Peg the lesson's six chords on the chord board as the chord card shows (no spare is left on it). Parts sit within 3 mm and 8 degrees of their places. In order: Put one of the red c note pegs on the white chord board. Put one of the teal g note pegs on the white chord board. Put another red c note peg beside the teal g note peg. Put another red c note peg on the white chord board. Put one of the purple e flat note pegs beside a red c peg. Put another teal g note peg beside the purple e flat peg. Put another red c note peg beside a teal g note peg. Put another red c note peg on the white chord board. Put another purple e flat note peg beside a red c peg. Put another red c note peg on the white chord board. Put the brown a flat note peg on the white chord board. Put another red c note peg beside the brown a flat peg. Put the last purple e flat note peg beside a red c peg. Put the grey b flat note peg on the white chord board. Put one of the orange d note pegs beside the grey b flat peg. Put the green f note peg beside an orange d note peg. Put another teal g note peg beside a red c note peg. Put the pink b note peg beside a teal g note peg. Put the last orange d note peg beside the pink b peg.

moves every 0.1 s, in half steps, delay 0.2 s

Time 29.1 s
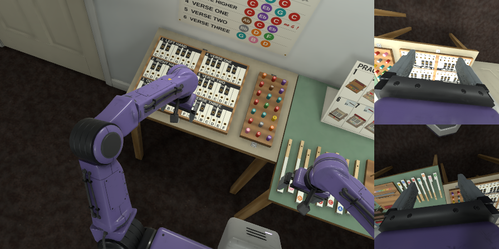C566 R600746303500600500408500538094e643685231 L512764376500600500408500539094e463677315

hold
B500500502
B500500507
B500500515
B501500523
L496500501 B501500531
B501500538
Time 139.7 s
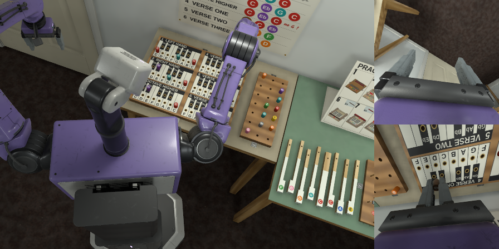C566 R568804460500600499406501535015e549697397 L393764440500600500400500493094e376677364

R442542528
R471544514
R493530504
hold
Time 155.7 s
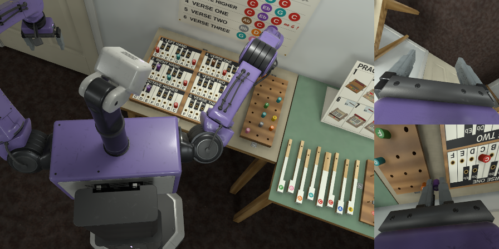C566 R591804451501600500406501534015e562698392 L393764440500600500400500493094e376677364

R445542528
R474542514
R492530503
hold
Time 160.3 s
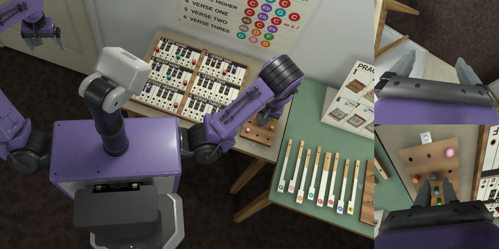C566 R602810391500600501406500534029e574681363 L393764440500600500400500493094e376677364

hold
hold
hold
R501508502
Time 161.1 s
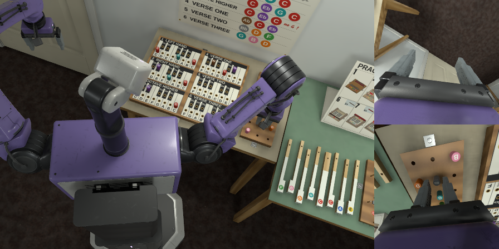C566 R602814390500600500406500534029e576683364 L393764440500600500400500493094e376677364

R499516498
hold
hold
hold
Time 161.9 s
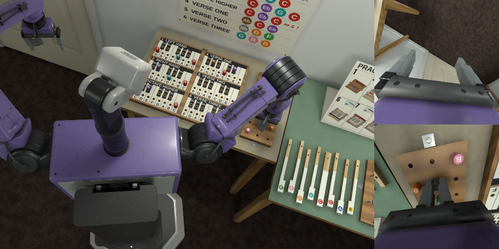C566 R602817390500600500406500534015e578686366 L393764440500600500400500493094e376677364

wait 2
R500486500
R498468501
R491442508
R477428520
R451436543
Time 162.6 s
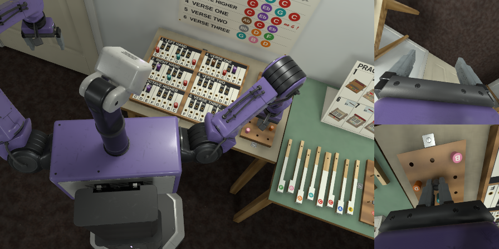C566 R602813390500600500406500534015e575683364 L393764440500600500400500493094e376677364

R426456566
R409480584
R402494591e447496551
R399500591
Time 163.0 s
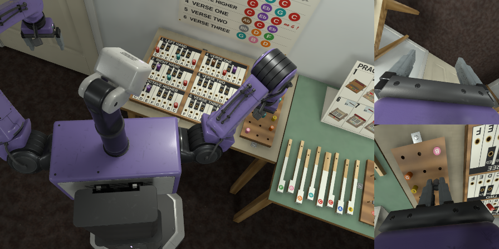C566 R592804400501600500406501534015e565676367 L393764440500600500400500493094e376677364

R399500591
R399500591
R399500591
R399502591
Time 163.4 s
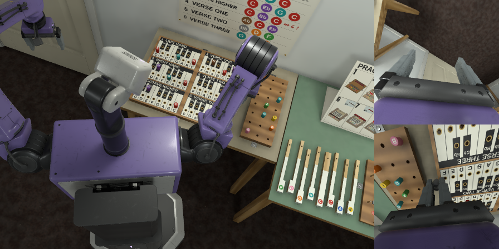C566 R574804415501600500406501534015e555677377 L393764440500600500400500493094e376677364

R401504590
R411516580
R426532566
R454542543
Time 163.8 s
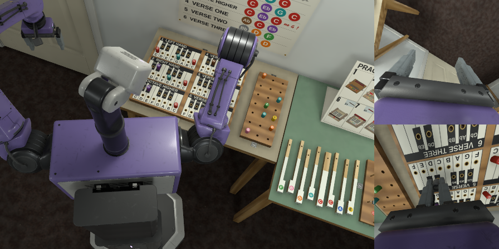C566 R556805432501600499406501534015e544680386 L393764440500600500400500493094e376677364

R479542523
R495530508
hold
hold
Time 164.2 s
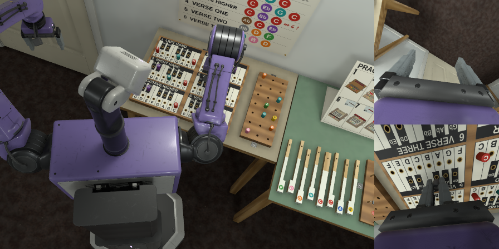C566 R551812436500600500406500534015e541686392 L393764440500600500400500493094e376677364

hold
hold
hold
R502504499
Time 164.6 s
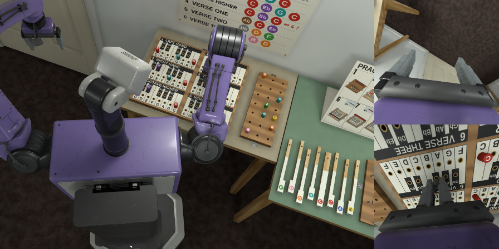C566 R551812436500600500406500534015e541687392 L393764440500600500400500493094e376677364

R502506499
R502510499
R500512500
R500512500
R500512500
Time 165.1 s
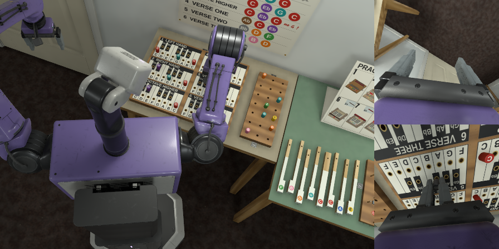C566 R552813436500600500406500534015e541688393 L393764440500600500400500493094e376677364

R500512500
R500514500
R500514500
R500512500
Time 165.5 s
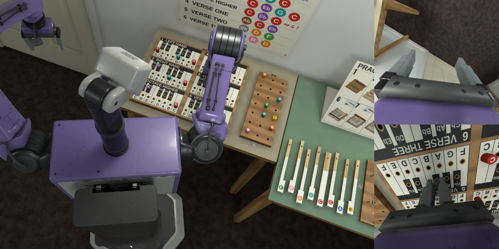C566 R551816436500600500406500534015e541689394 L393764440500600500400500493094e376677364

hold
hold
hold
R500500500500500500514
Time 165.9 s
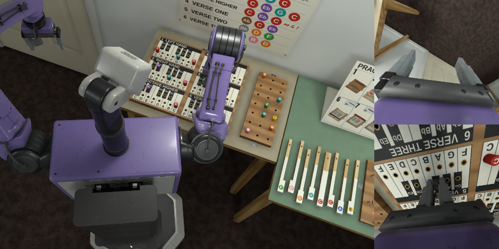C566 R551817436500600500406500534015e542690394 L393764440500600500400500493094e376677364

hold
hold
hold
R500498500
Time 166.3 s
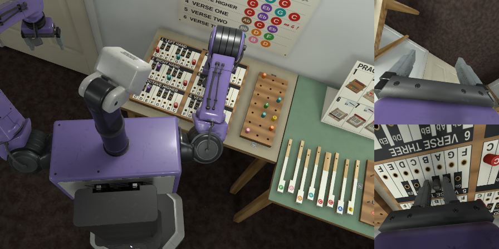C566 R551817436500600500406500534029e542690394 L393764440500600500400500493094e376677364

R500486500
R504470500
R521454503
R544446510
R577458517
R606476525
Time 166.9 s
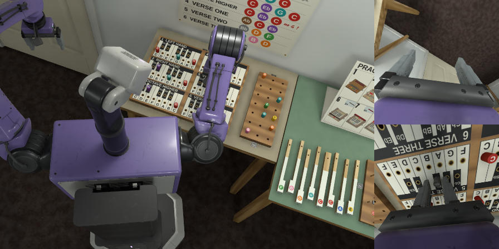C566 R553812436500600500406500534029e543686391 L393764440500600500400500493094e376677364

R625494529
R631500530
R631502530
R630500529
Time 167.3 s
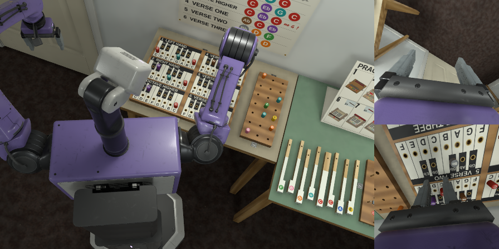C566 R571808441500600500406500534029e554689390 L393764440500600500400500493094e376677364

R630500529
R628500530
R621504530
R607506527
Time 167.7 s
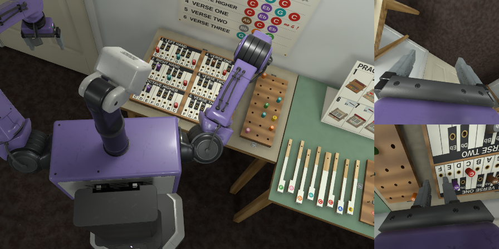C566 R593808446500600500406500534029e565699390 L393764440500600500400500493094e376677364

R577514517
R547520510
R519518504
hold
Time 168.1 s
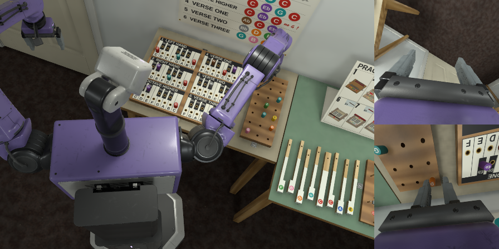C566 R611809450499600499406500534029e572710391 L393764440500600500400500493094e376677364

hold
R500500500
hold
R500502500
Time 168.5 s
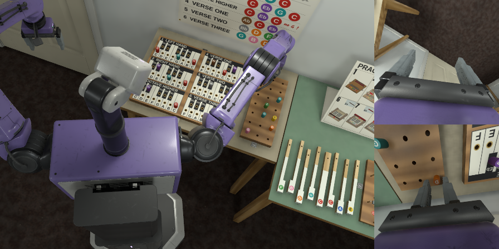C566 R612811450500600500406500534029e572711391 L393764440500600500400500493094e376677364

R500510500
R498520501
R500528500
R500530500
R500524500
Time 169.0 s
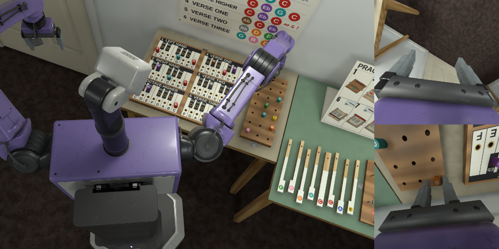C566 R612813450500600500406500534029e572713392 L393764440500600500400500493094e376677364

R500516500
R500508500
hold
hold
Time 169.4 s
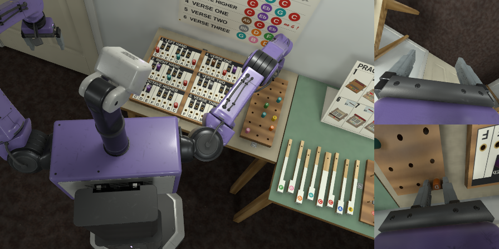C566 R612817450500600500406500534029e573716393 L393764440500600500400500493094e376677364

R500500500500500500479
hold
hold
hold
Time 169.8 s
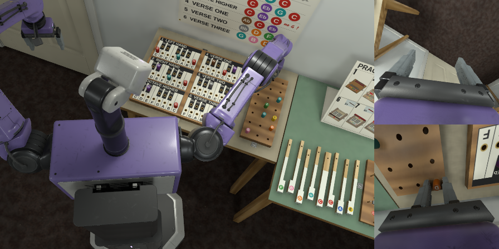C566 R612818450500600500406500534015e573716393 L393764440500600500400500493094e376677364

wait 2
R500484500
R497468499
R490442495
R474428486
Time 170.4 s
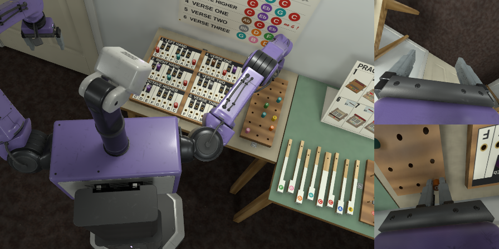C566 R612816451500600500406500534015e573714392 L393764440500600500400500493094e376677364

R443436470
R412456452
R392480439
R384492434
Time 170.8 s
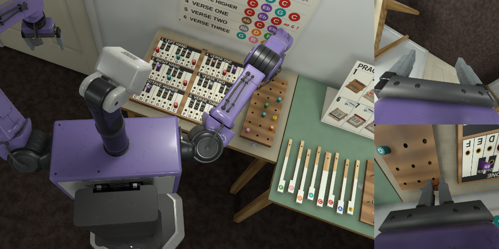C566 R604805446500600501406500534015e569700389 L393764440500600500400500493094e376677364

R383498432
R383500432
R383500432
R384504434
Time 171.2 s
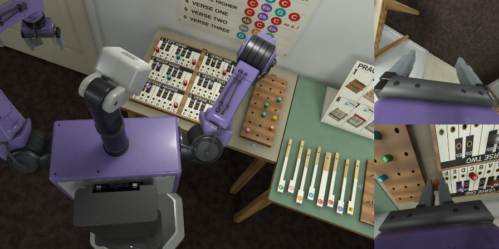C566 R585804435501600501406500534015e560687385 L393764440500600500400500493094e376677364

R396518441
R414534451
R445544469
R471544485
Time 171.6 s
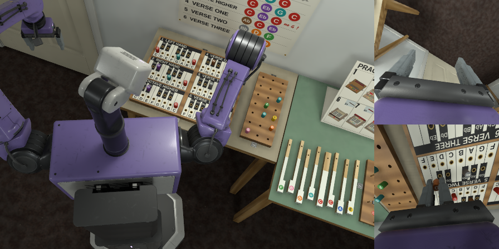C566 R567807425501600500406500534015e550680383 L393764440500600500400500493094e376677364

R492530495
hold
hold
hold
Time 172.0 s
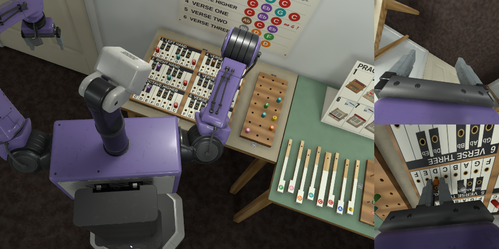C566 R563813423500600500406500534015e550683386 L393764440500600500400500493094e376677364

hold
hold
R501502502
R500504500
R500508500
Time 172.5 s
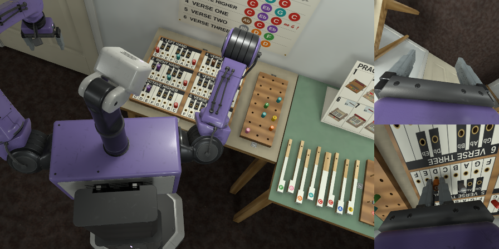C566 R563812423500600500406500534015e550683386 L393764440500600500400500493094e376677364

R500510500
R500512500
R500512500
R500512500
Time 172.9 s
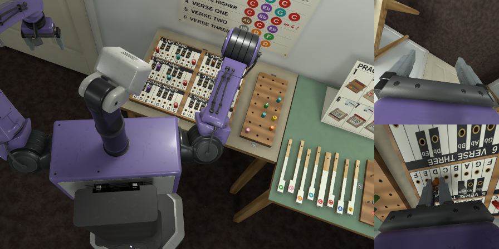C566 R563814423500600500406500534015e550684387 L393764440500600500400500493094e376677364

R500512500
R500514500
R500514500
R500510500
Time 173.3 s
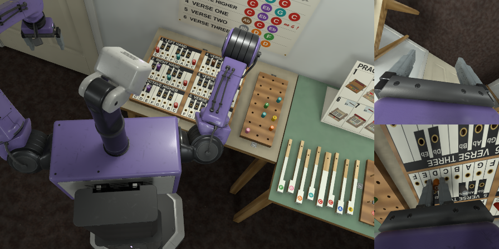C566 R563816423500600500406500534015e551686388 L393764440500600500400500493094e376677364

hold
hold
hold
R500500500500500500514
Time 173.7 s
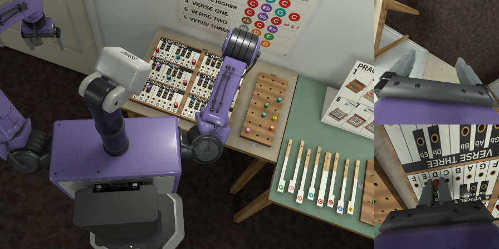C566 R563818423500600500406500534015e551687389 L393764440500600500400500493094e376677364

hold
hold
hold
R500494500
